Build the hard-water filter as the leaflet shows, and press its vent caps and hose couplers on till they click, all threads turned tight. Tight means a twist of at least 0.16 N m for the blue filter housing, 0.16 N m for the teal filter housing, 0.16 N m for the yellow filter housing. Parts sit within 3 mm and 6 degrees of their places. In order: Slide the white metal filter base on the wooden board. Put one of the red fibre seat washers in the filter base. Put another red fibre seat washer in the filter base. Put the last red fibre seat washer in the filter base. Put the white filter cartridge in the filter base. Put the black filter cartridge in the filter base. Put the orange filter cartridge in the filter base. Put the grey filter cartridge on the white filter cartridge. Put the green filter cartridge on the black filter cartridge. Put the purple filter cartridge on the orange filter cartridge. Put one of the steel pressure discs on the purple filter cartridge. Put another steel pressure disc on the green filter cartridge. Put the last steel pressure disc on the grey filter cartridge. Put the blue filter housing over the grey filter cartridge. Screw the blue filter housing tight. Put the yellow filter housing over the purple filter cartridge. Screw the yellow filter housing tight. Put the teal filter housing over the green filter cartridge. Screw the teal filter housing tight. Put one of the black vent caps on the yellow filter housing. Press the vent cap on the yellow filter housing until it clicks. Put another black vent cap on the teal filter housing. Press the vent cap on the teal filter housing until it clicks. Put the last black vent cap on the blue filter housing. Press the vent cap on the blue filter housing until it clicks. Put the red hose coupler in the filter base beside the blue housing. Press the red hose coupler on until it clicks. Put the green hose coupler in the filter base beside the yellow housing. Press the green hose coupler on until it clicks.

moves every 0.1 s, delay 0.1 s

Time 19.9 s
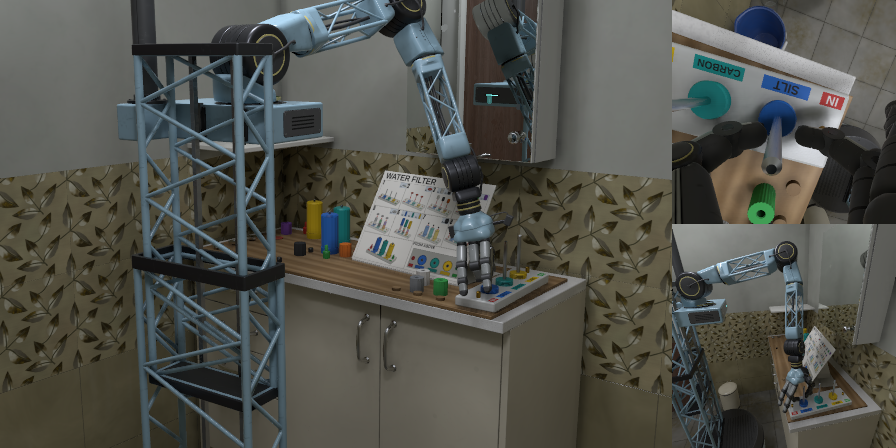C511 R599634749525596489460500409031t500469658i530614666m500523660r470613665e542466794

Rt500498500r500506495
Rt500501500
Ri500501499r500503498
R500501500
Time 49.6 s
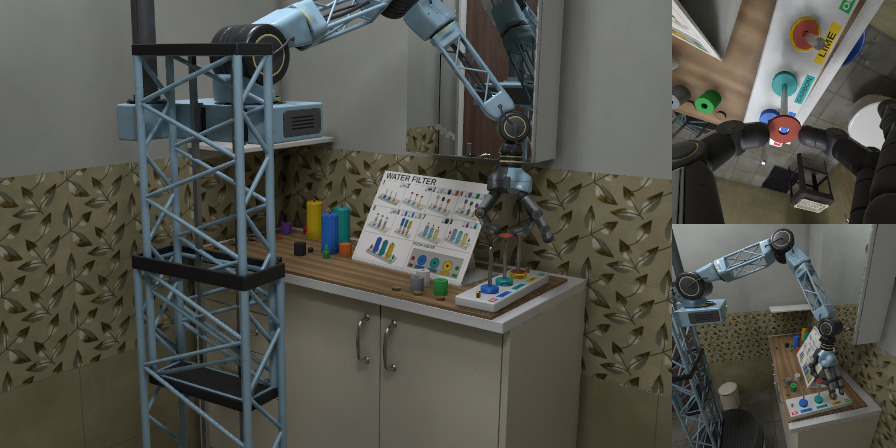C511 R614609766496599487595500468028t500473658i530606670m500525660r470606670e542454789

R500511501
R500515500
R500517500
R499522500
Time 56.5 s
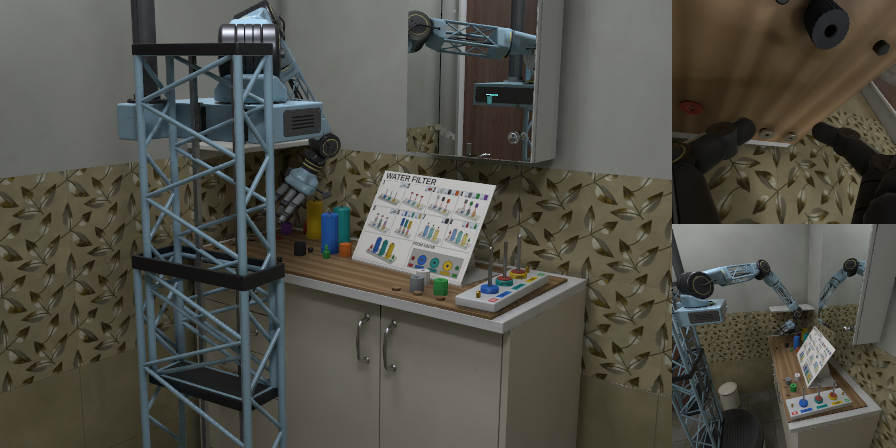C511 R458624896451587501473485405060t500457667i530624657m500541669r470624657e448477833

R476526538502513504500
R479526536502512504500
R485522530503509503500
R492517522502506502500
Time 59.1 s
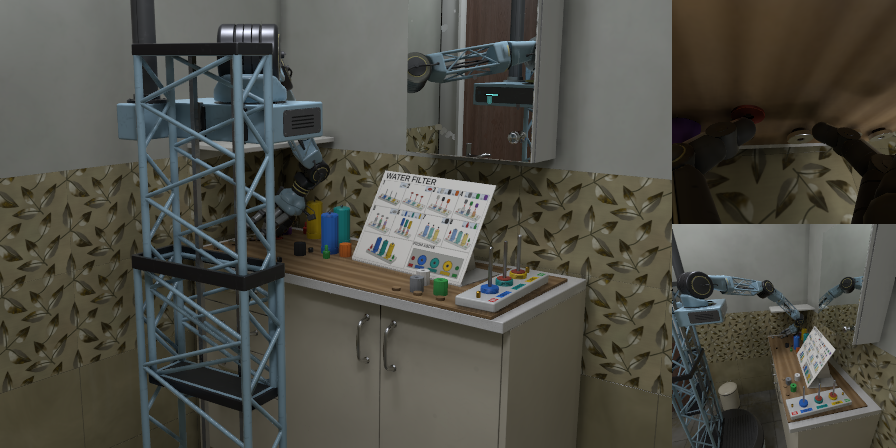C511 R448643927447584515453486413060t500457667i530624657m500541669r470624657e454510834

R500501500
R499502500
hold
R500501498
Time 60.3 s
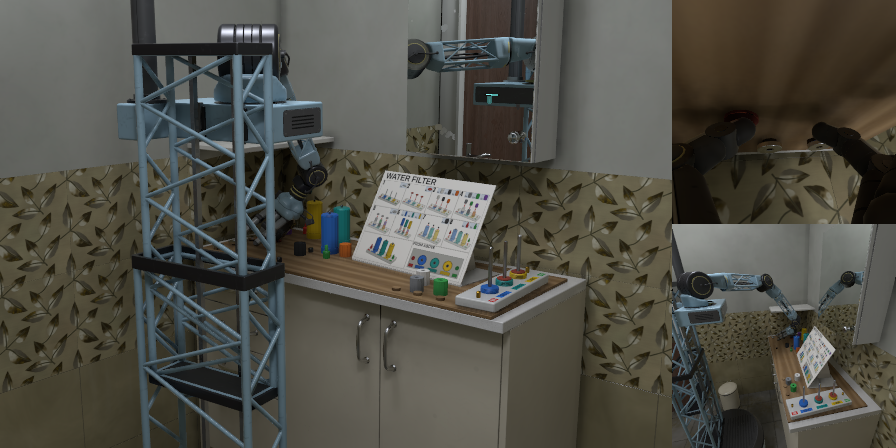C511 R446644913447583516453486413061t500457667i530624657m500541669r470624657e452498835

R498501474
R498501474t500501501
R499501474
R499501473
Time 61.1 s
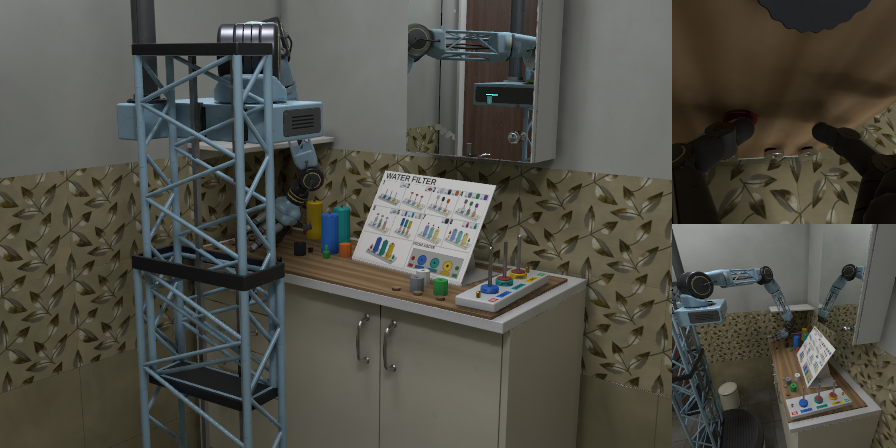C511 R445644891447583516453487413062t500456667i530624657m500541669r470624657e453484834

R498501475
R499501479
R499501488499500500500
hold
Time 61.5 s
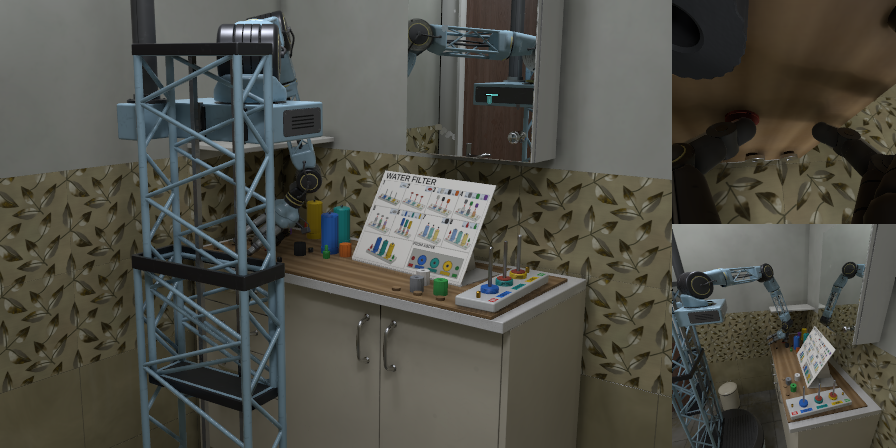C511 R444644881447583515453486413060t500458667i530624657m500541669r470624657e455480834

R500500499
hold
hold
hold
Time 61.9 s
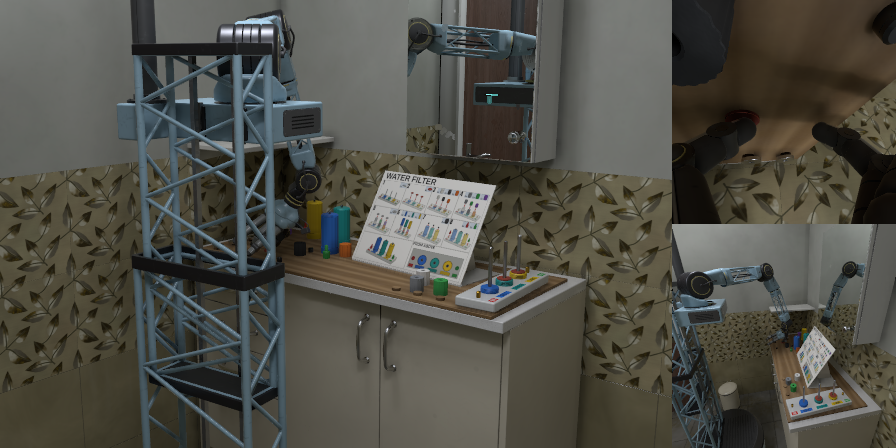C511 R444644880447583515453486413060t500458667i530624657m500541669r470624657e455480834

R502494502500499498500t500501498m500498497
R504488504500497496500t500504493m500495492
R507484507500494493500m500495492
R509486510500491489500m500495495
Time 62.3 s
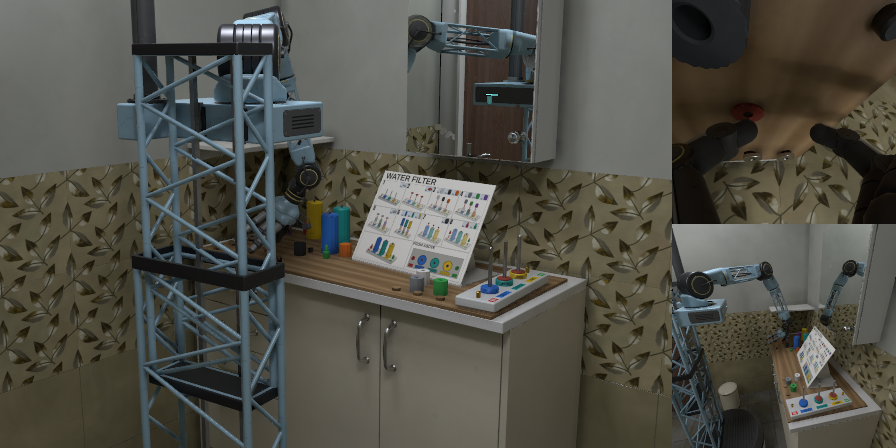C511 R446642881450585514455488412053t500461663i530624657m500537664r470624657e453477833

R510491513501490487500t500501497m500496498
R510498513501489486500t500501498
R508504511501490488500t500502499
R506507508502493491500t500501502
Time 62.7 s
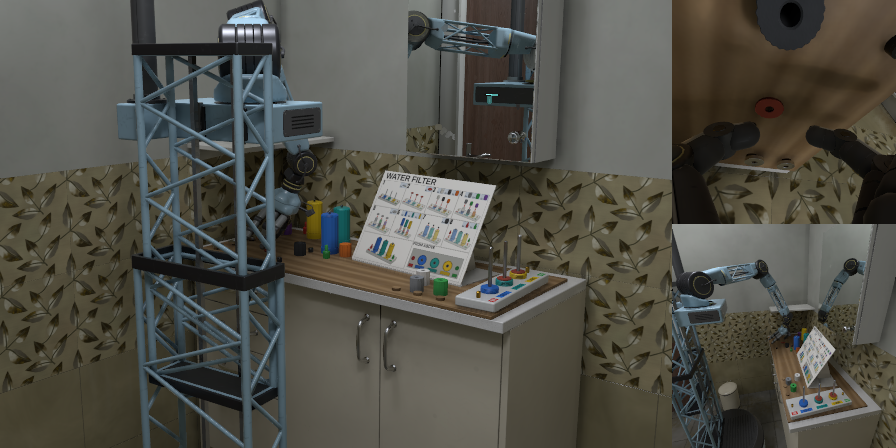C511 R450639886464593508467496406046t500463657i530624657m500533660r470624657e443474832

R503506504501496495500i500499502m500496499r500499502
R501502501501499498500t500500501i500501500m500500499r500501500
Rm500499500
Rt500502499m500502500
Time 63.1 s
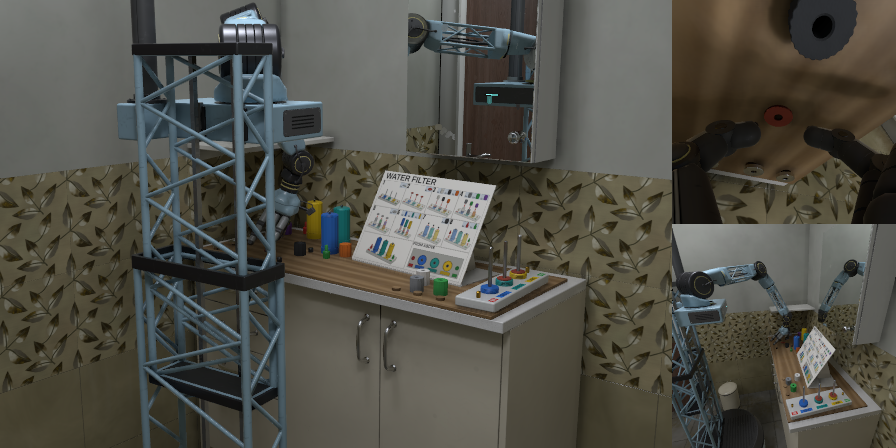C511 R451641887470595508472499404044t500464659i530625657m500531660r470625657e438476832

hold
Rm500501500
R499500500
hold
hold
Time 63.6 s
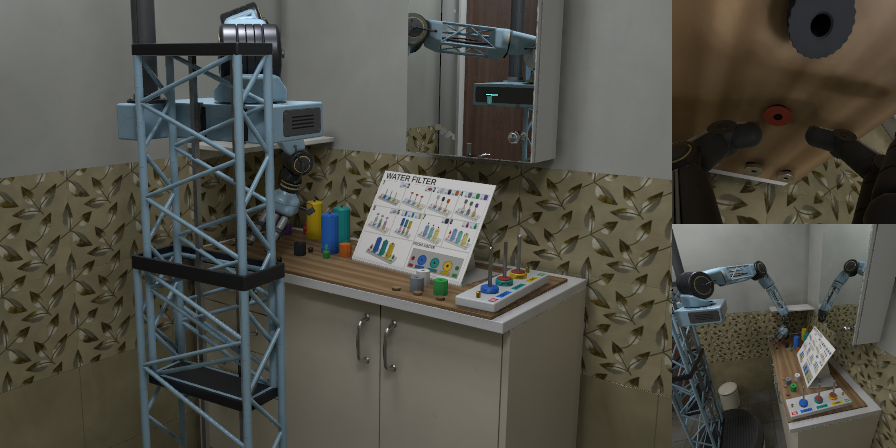C511 R451641888470595508472499404043t500466658i530625657m500532660r470625657e438476832

hold
R498507503e496510501
R496514506
R495517505501500499500
R497515503502500499500
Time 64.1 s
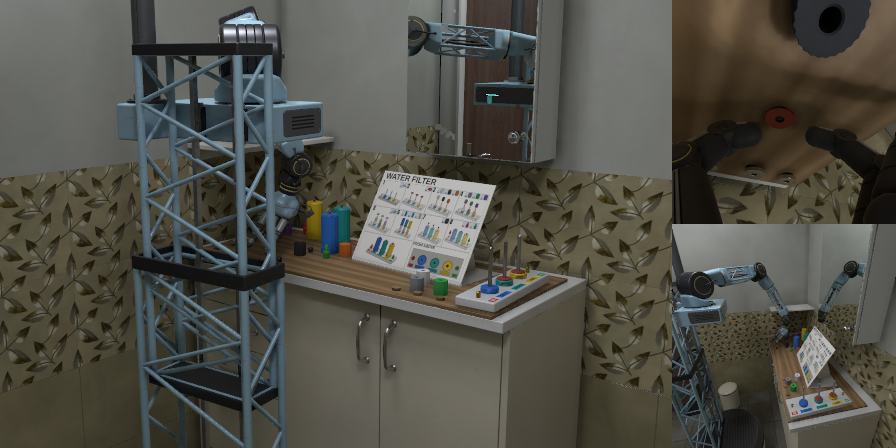C511 R450644889470595508472499404043t500466658i530625657m500532660r470625657e437480833

R498512500
R499508500502500500500
R499505500i500502498
hold
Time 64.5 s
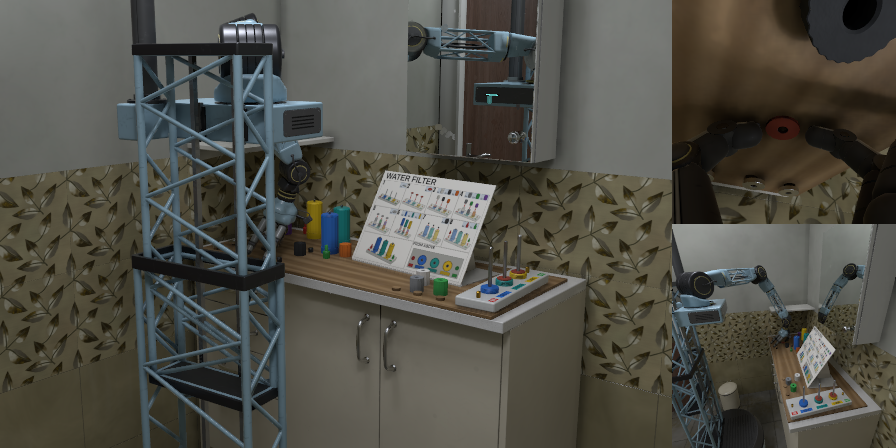C511 R449648890470595509472501404043t500466658i530626656m500532660r470625657e437483833

Ri500501499
hold
Rt500503500i500497502m500498500
R499503499t500506500m500495500
R498503499t500510500m500492500
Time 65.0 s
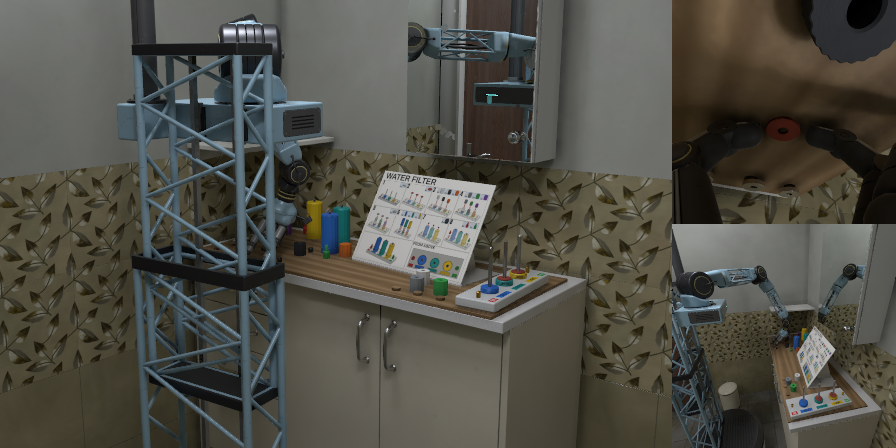C511 R449649890471595509472501404043t500466658i530628654m500532660r470625657e437484833

Rt500510500m500490500
Rt500500499i500498502m500498499r500499501
Rt500501498i500496504m500496498r500497503
Rt500502498i500491508m500494497r500492507
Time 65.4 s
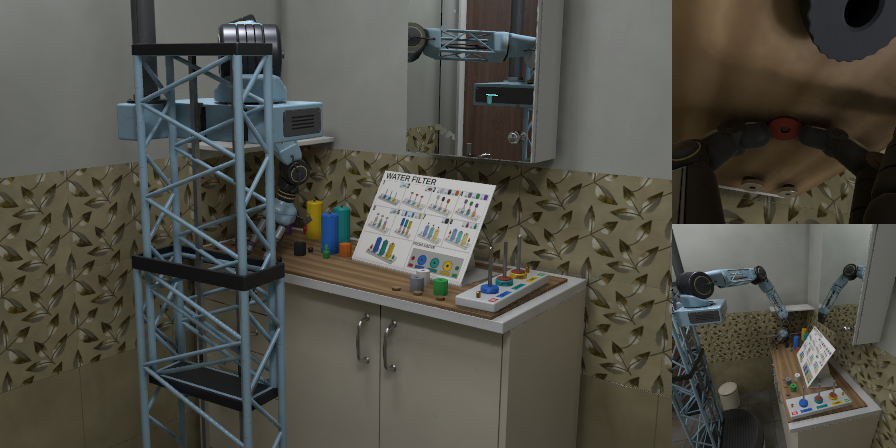C511 R449649889471595508472500404028t500474658i530626656m500525660r470625657e437484833

Rt500504499i500489509m500494498r500491508
Ri500490508m500493498r500491507
R499503501t500505499i500492507r500491506
Rt500505498i500493506r500493505
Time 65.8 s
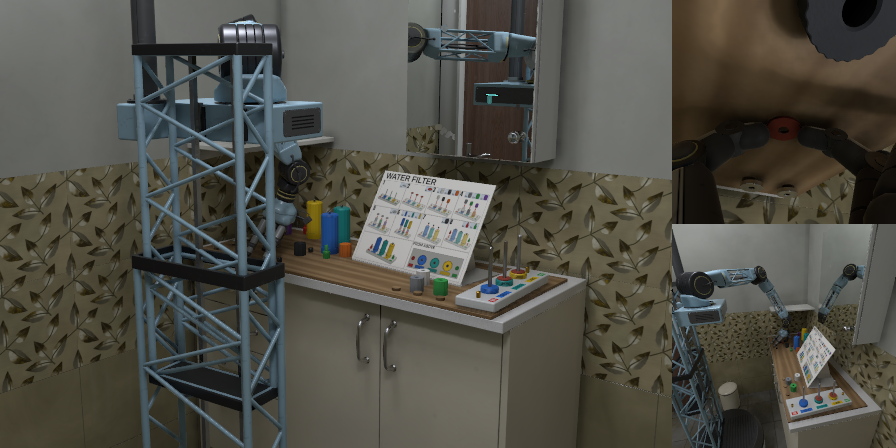C511 R449649889471595508473499404027t500473658i530625656m500524659r470615665e437484833

R499502501m500493497r500492505
R501497500t500505498m500492497r500492505
R503489497503501500500
R508476492503502500500i500493506r500495502
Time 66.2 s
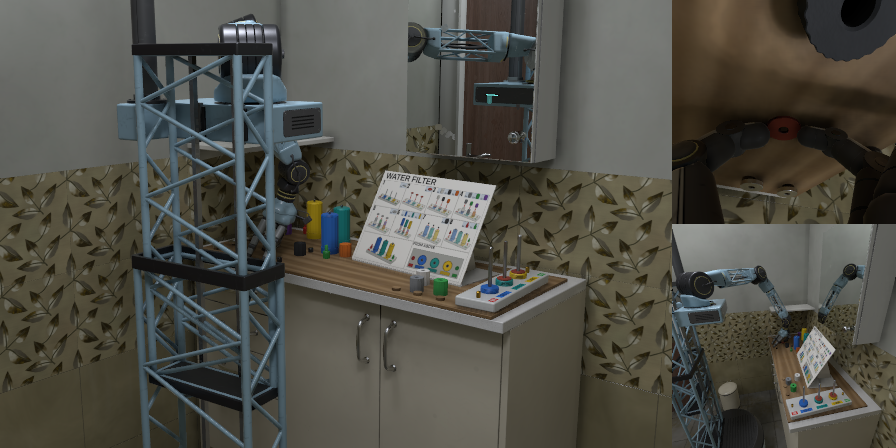C511 R449648889470595508473500404027t500473658i530625657m500524660r470606671e437483833

R513467485501502500500i500492506m500494497r500497502e504463495
R521465477t500504498i500492506m500494498r500497501e508461494
R527470469i500492506m500495498r500497501e515464494
R533477463500499500500i500492505m500494498r500499500e522469495
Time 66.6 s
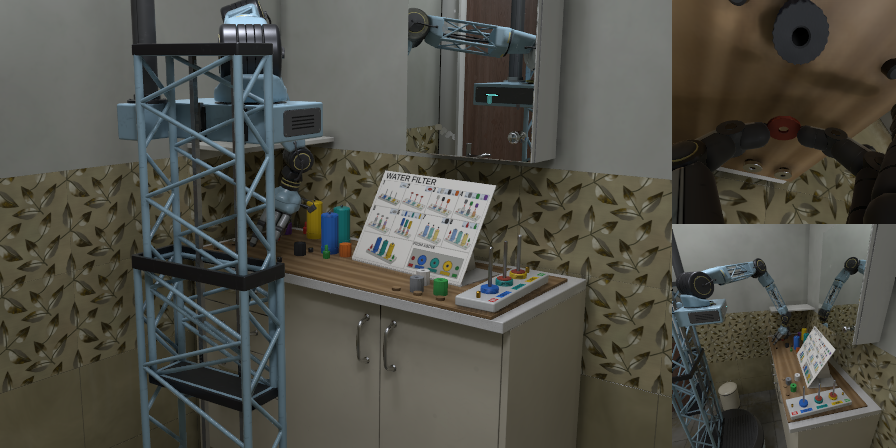C511 R454636883471595511470502405027t500473658i530615665m500524660r470601674e440470831

R537483460499498500500i500492505r500497501e525477496
R538487460499498500500t500505498i500492505m500493497r500497501e526481496
R538489461499498500500i500492505m500492497e527484496
R539490461499498500500i500493504r500498501e528487496
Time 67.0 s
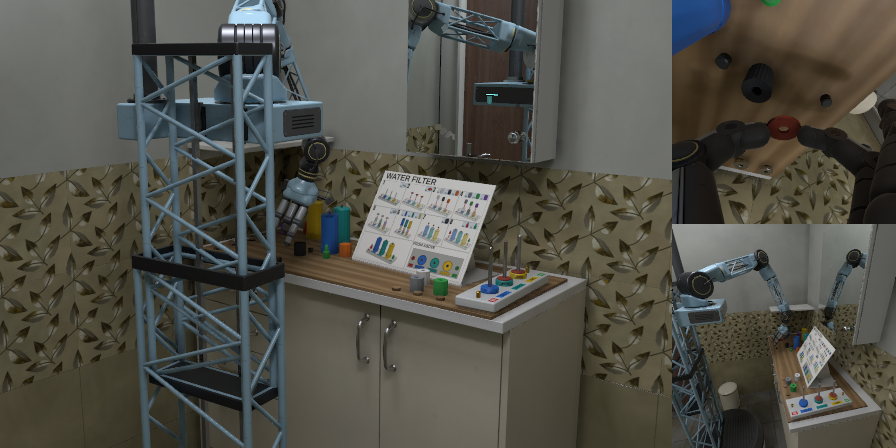C511 R469628867471595510472502404027t500473658i530605671m500524660r470597675e450458829

R540491462499498500500e528490496
R540492462499497501500e530491495
R540492463i500498501e530493495
R542493463499498500500e530495495
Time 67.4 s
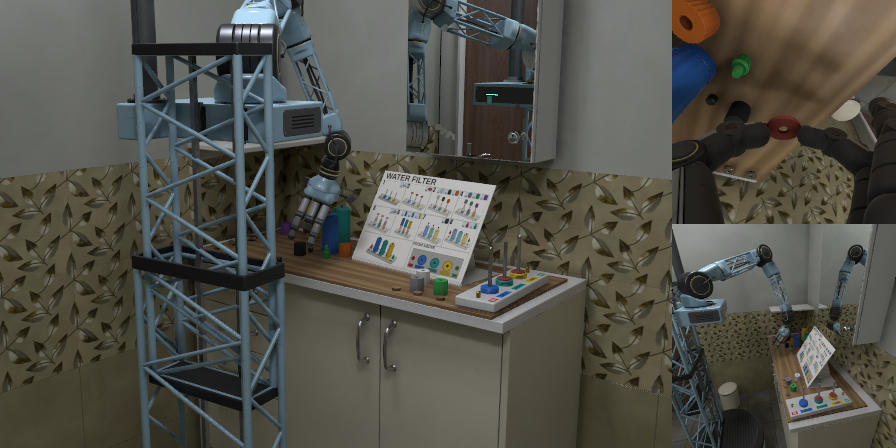C511 R486624851471595509475502403027t500473658i530599675m500524660r470595676e463453827

R542493463500498500500m500493497e529497495
R541494463500498500500t500504498m500494497e530497494
R542494464499498500500t500504499e531497493
R541493464499498500500r500501500e531498492
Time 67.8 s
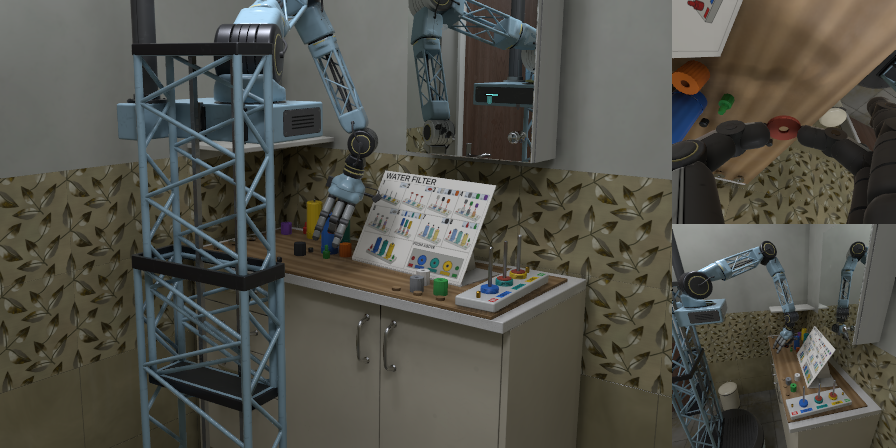C511 R503622835470595508478502402027t500473658i530598676m500524660r470595676e476451825

R542493464499498500500e531499491
R541493463500498500500t500504498i500500499e531500491
R541493463500498500500m500495498e530502491
R541493464499498500500i500499500m500494498
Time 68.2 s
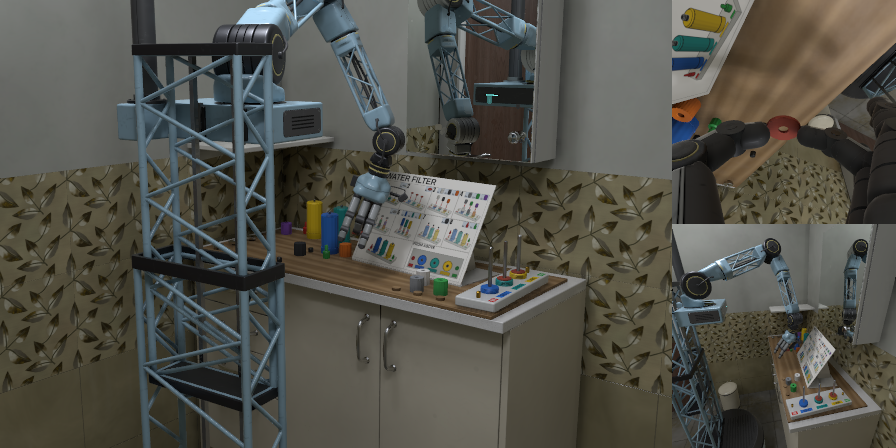C511 R521619820470595507481501402027t500473658i530597676m500524660r470596676e490450821

R542493464499498500500m500495498
R542493464t500503498i500501500r500501499
R542494463500498500500i500504498m500496498r500505497e531504487
R541494463t500503499i500506497r500507496e529506488
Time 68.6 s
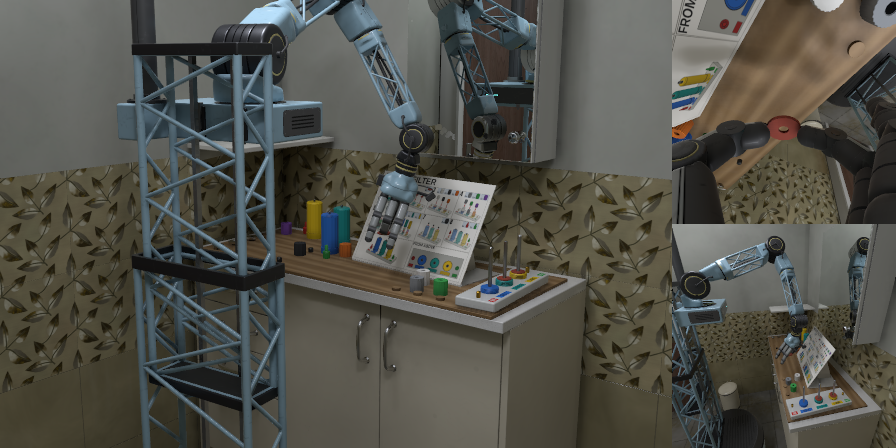C511 R539616804470595506483501401027t500474658i530597675m500524660r470596676e503450816

R541493464499498500500i500506497r500507496e529506487
R541493464499498500500e529505485
R542494463i500504498r500504498e529506484
R541493463500498500500i500503498e529507483
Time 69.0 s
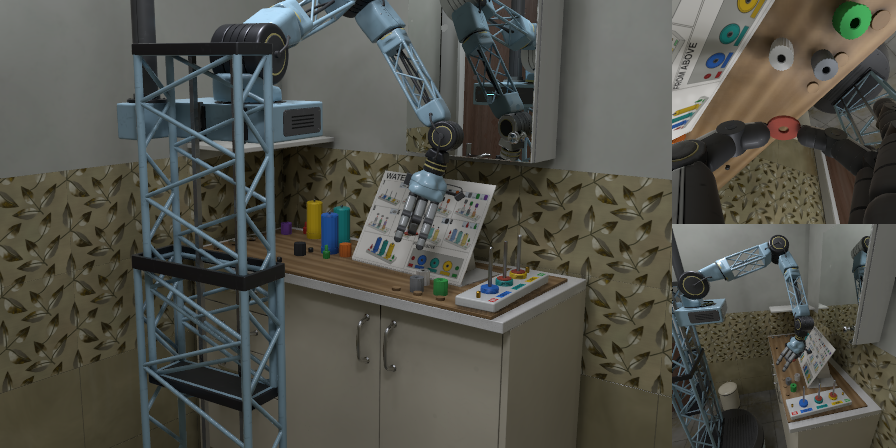C511 R557613789469595504486500401027t500474658i530603672m500524660r470603672e516452810

R541493464500498500500i500503498r500503499e529506482
R541493464500498500500e529507481
R541493463500498500500i500501500r500499500e528508481
R541494463r500499500
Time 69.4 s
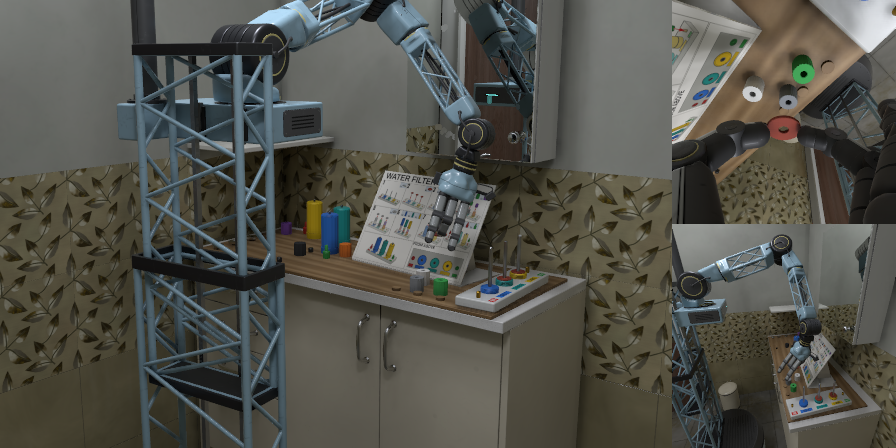C511 R574610773469595504489500401027t500474658i530606670m500524660r470607670e529455802

R541495464500498500500
R540495465
R538496466499498499500i500501499r500501500e523511480
R530499473e518512485
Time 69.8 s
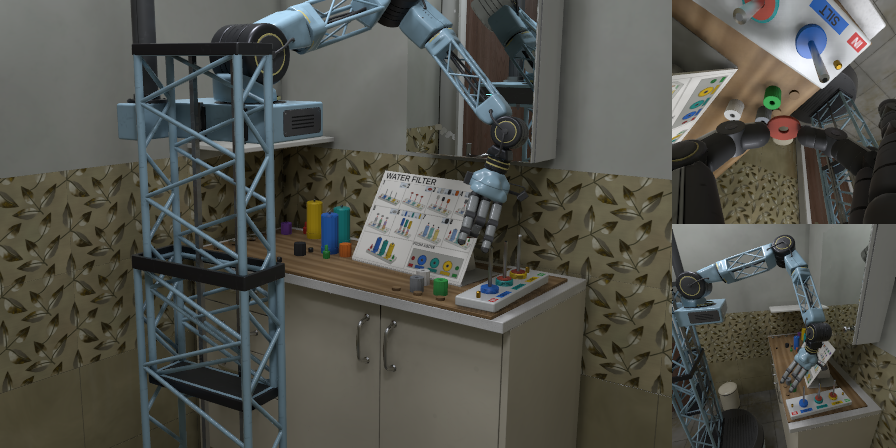C511 R591607757468595503492500400027t500474658i530607671m500524660r470606670e541459792

R521503482e514512489
R511504491i500499500
hold
hold
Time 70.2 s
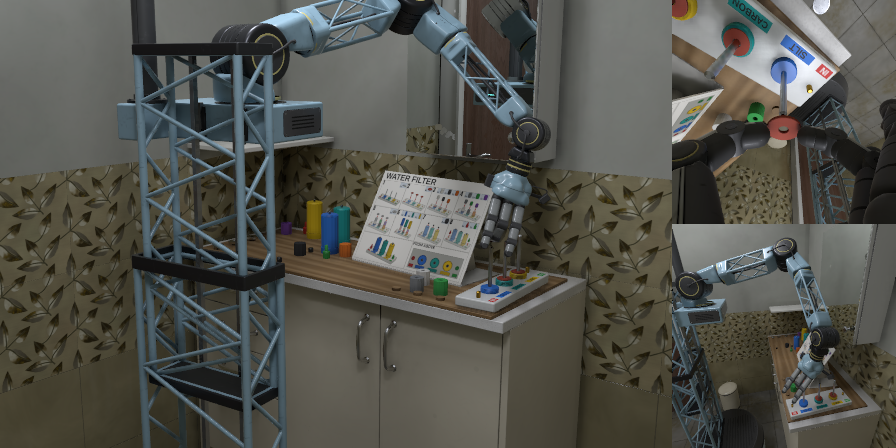C511 R601608749469595501493499400027t500474658i530607670m500524660r470607670e547464787

hold
hold
R500507500
R500514501
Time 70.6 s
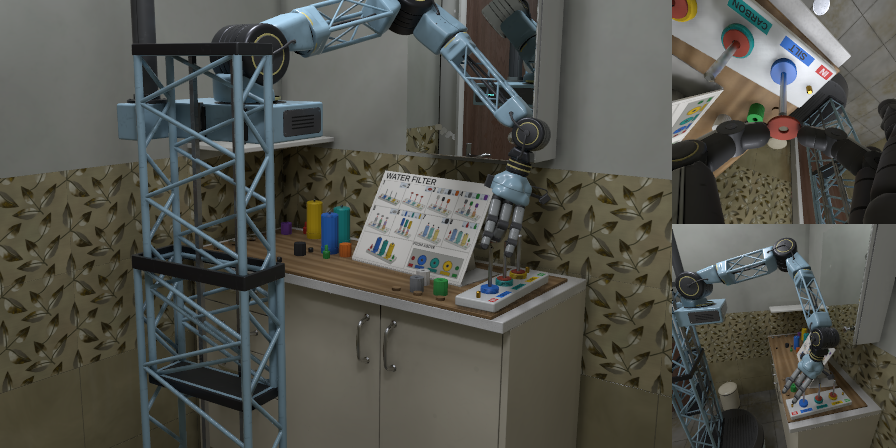C511 R601608749469595501493499400027t500474658i530606670m500524660r470607670e547464787

R499516501
R499516500
R499522500
R500529500
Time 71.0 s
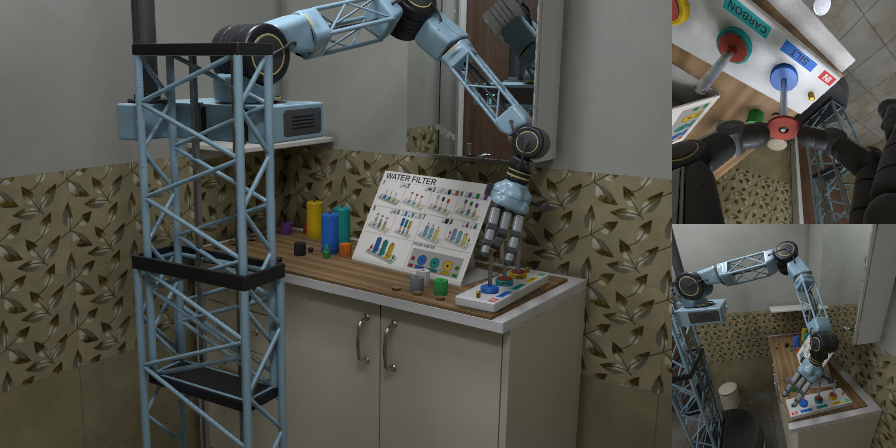C511 R601614749469595501493499400027t500473658i530606670m500524660r470607670e549468787

R500534500t500504498i500499501m500495498r500498501e508528498
R500535500i500496502m500494498r500497502e507528498
R499534500t500505498i500493504r500495503e507527497
R500530499i500492504m500493497r500495503e506522496
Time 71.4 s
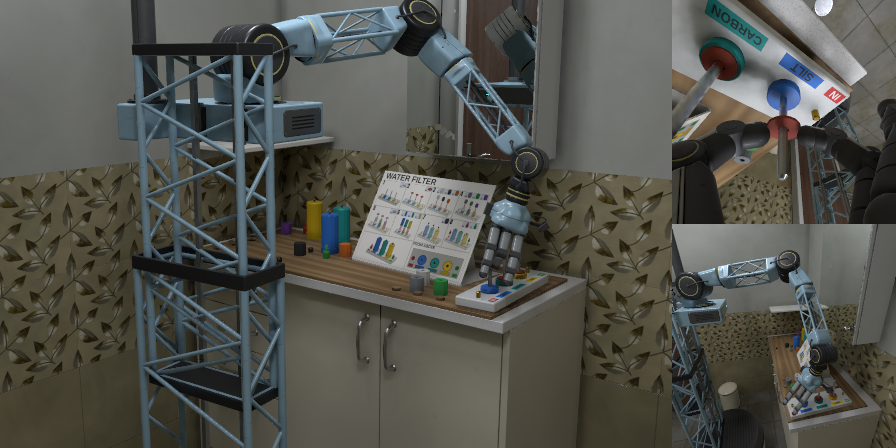C511 R601628749469595501493499400027t500473658i530605671m500524660r470606671e552479786

R500522499t500506497i500493503m500492496r500496502e504516497
R500513500i500495502r500497502e502511499
R500505500i500497502r500497501
Rt500504498m500494498
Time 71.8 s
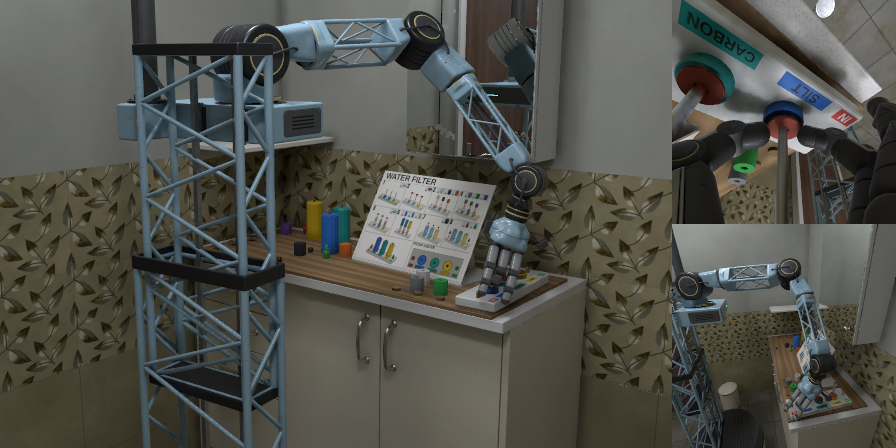C511 R601638749469595501493499400027t500474659i530596675m500524660r470601674e554486785

R500500500t500503498i500503499m500496498r500501499
Ri500506497r500504498
Rt500502499m500497499
Rt500501500i500499500m500499500r500499500
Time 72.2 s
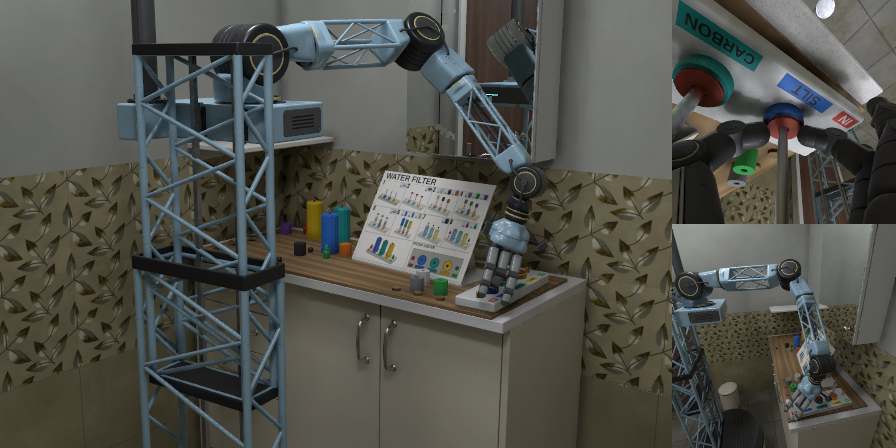C511 R601638749469595501493499400027t500474658i530598675m500524660r470600674e554487785

R500501500t500499500i500495502m500501500r500497501
hold
Rt500498500r500499501
Rm500502500
Rt500495501m500504500
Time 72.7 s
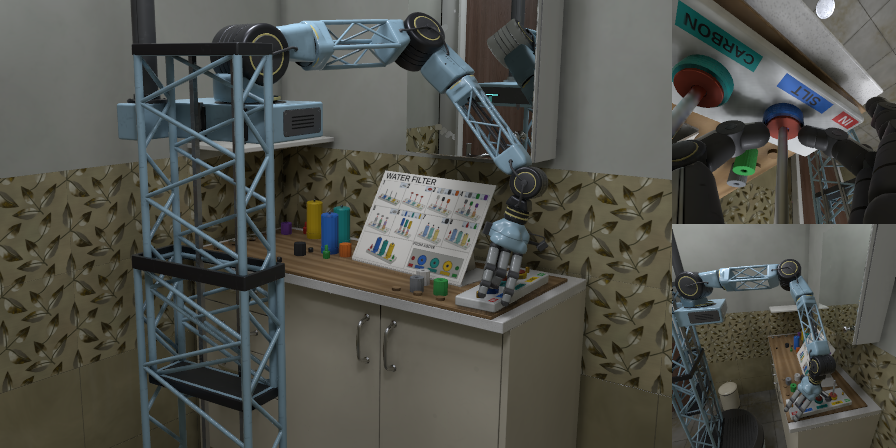C511 R601638749469595501493499400028t500473658i530596675m500525660r470599674e554487785

Rt500491501i500509496m500507500r500508495
Rt500490501i500519490r500516490
Rt500491501i500520488r500516490
Rt500498500i500516489r500516489
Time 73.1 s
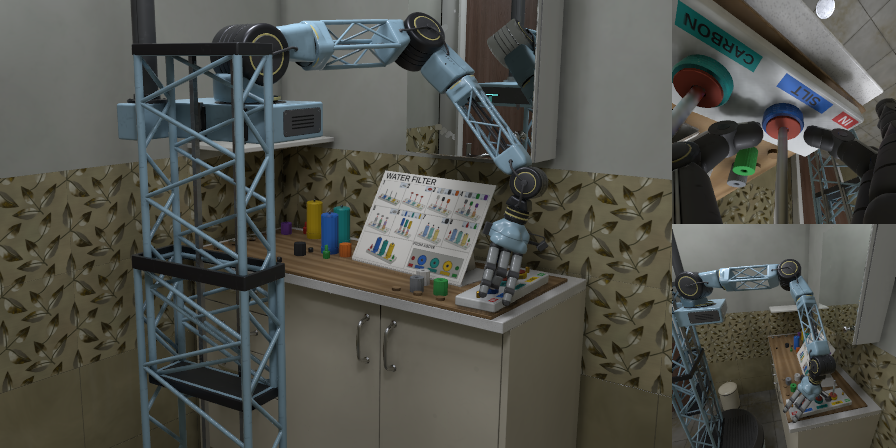C511 R601638749469595502493499400043t500465659i530609669m500531660r470609668e554487785

R499499500t500499499i500511491m500503500r500511491
R497494502500502500500i500508494r500508494
R495489505500506499500
R491487510500511498500i500502498r500502498
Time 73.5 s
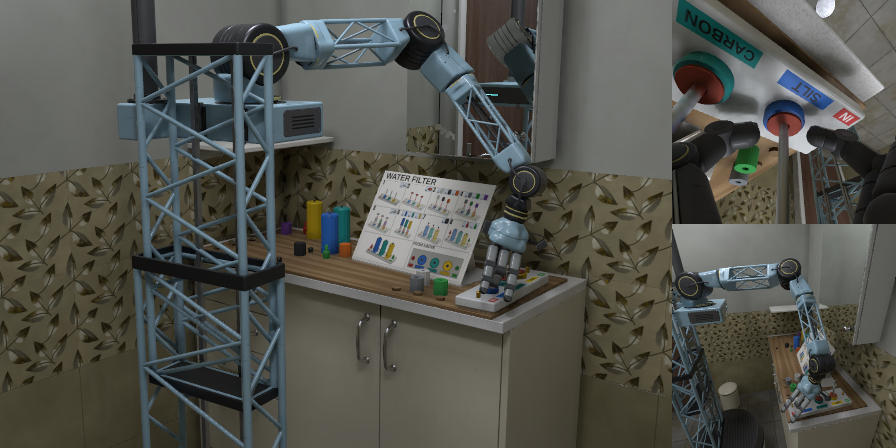C511 R601637750470595502491499400047t500463658i530624658m500534660r470623658e554486785

R486489514499516497500r500501499
R482490519499522496500i500503498
R479491522498525495500i500504496
R478492522497527495500i500503497e480479518
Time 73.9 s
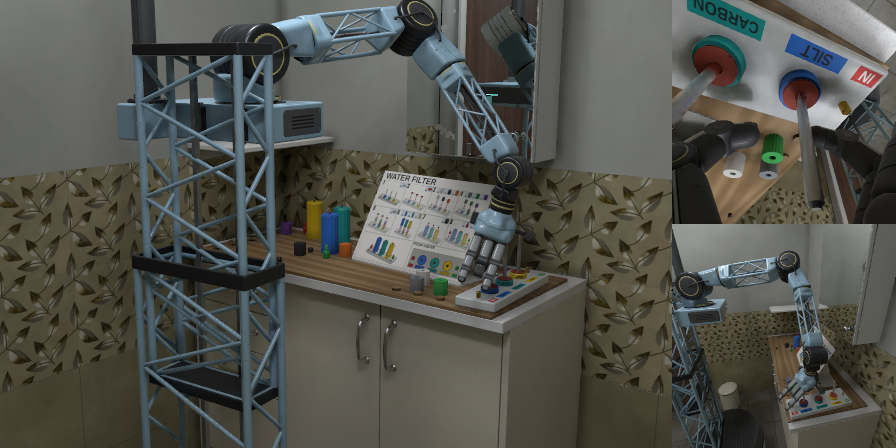C511 R595632756476597509464500407048t500463658i530623659m500534660r470625657e550477788

R477494524497527496500i500501499e477481520
R477496524497526496500e477483519
R478497524497526496500e476487520
R478498523496527496500
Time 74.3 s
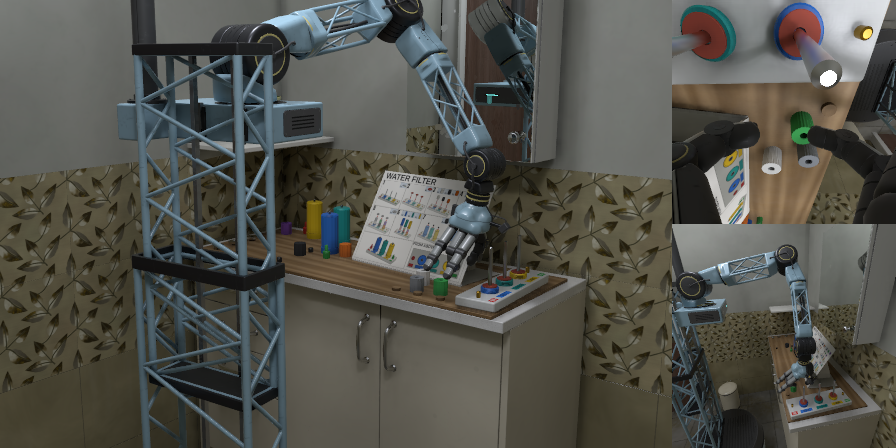C511 R585630767487598512431500428048t500463658i530625657m500534660r470625657e541469796

R477500524496527497500
R477501524495526498500
R478501523495526498500
R477501524495526498500e469495521
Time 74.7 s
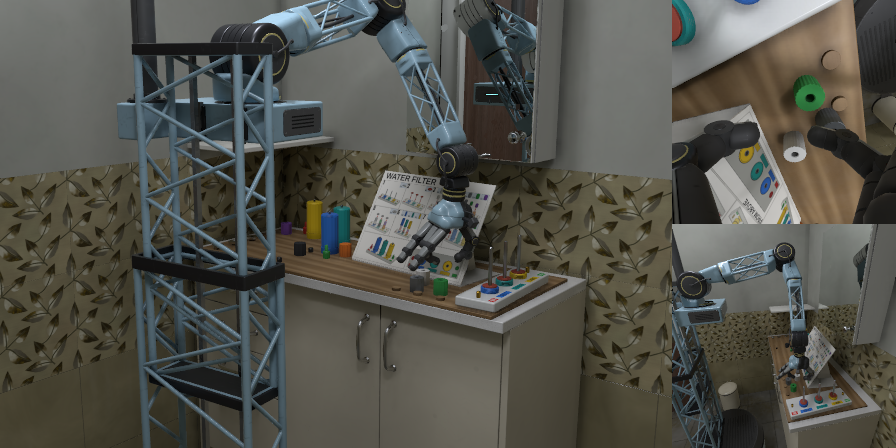C511 R576630776496599509408500460048t500463658i530625657m500534660r470625657e530464804

R477502524495526499500e468496521
R479502523495526499500e471498518
R481503522495524500500e474500516
R484506517496519500500
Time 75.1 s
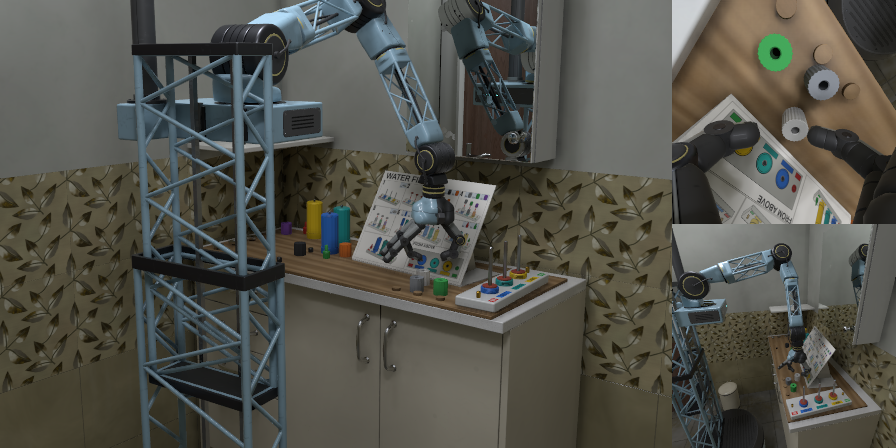C511 R567631786500600503400500498048t500463658i530625657m500534660r470625657e517462812

R489508513497513500500
R494506507499507500500
hold
hold
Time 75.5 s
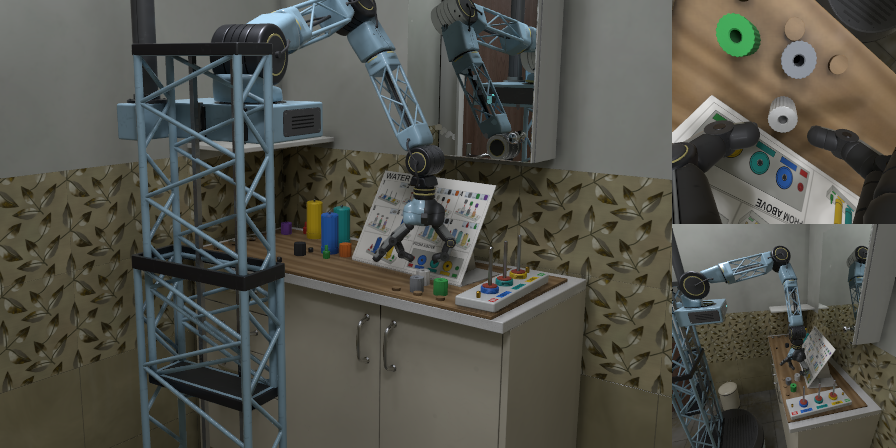C511 R563633791500600500401500515048t500463658i530625657m500534660r470625657e511464817

R500499499500500500500
hold
R501502500
R501510501
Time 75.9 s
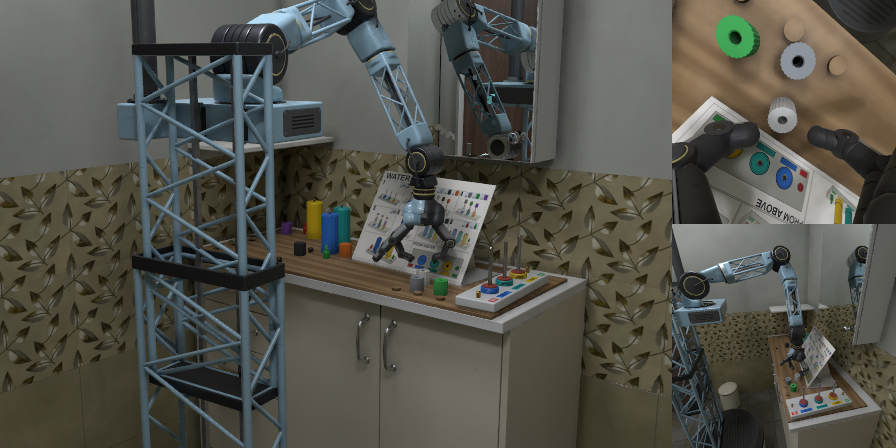C511 R563633791500600500401500515048t500463658i530625657m500534660r470625657e511463816

R501519502
R500523501
R500521501
R500515500e502515502
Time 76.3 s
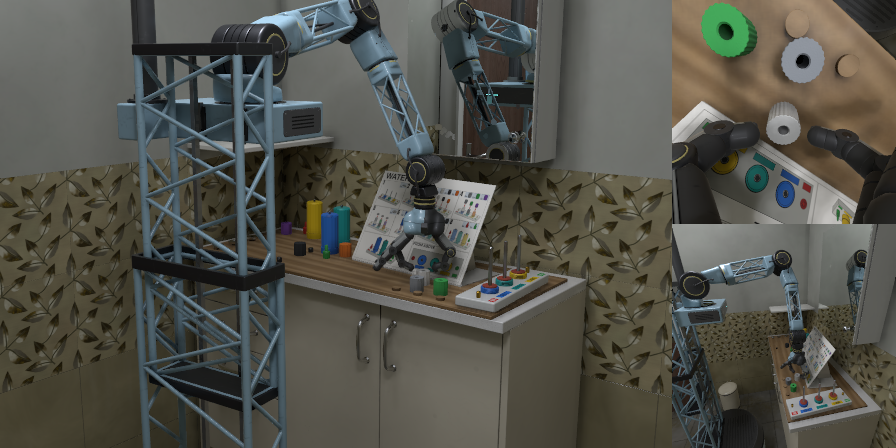C511 R563641791500600500401500515048t500463658i530625657m500534660r470625657e513469817

R500510500500500500500
R500505500
hold
hold
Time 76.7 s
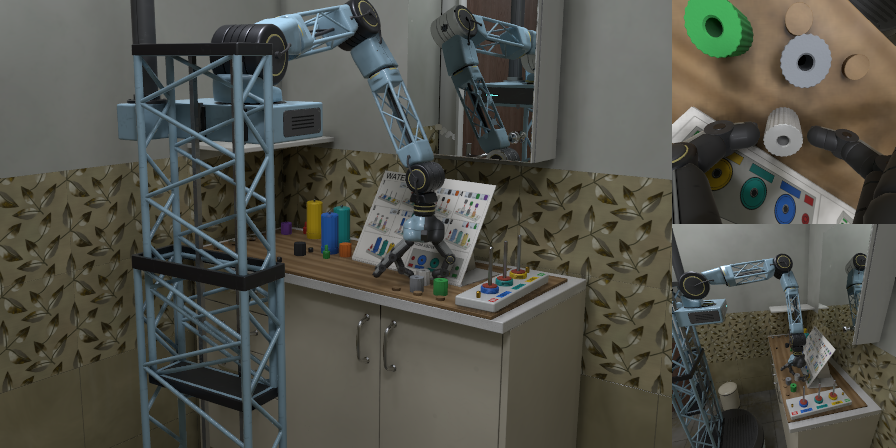C511 R563645792500600500401500515048t500463658i530625657m500534660r470625657e514474817

hold
R499500500t500501500m500499500
R499501500t500505500m500495500
R499501500t500508500m500492500
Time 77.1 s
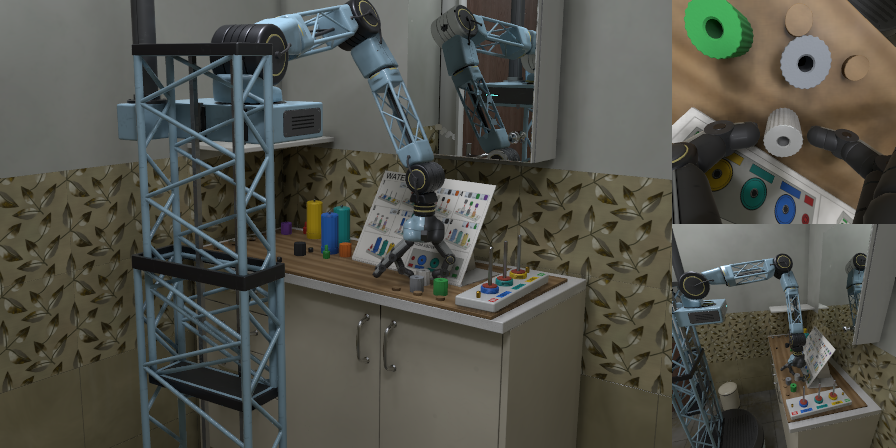C511 R563645791500600500401500515047t500463658i530625657m500534660r470625657e514474817

Rt500510500m500495500
Rt500506500m500495500
Rt500499500m500499500
Rt500500499i500497502m500494498r500497503
